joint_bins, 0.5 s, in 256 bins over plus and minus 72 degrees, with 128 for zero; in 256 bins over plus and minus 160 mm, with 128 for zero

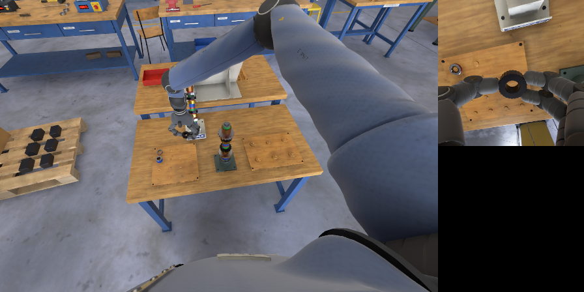R joints 94 6 -128 79 -53 9 -88, 829 42 141, 2 1 -100, -29 -96 -1, 32, tips 0 -28 158, 15 27 160, -15 26 160. Torso joints 893. Base. Head -11 52. Camera 133 -17 930, 60 -11 -80, -18 -98 0

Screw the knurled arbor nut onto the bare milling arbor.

140 138 129 146 126 129 94 28 128 128 128 128 128 128 128 128 128 128 128 128 128 128 128
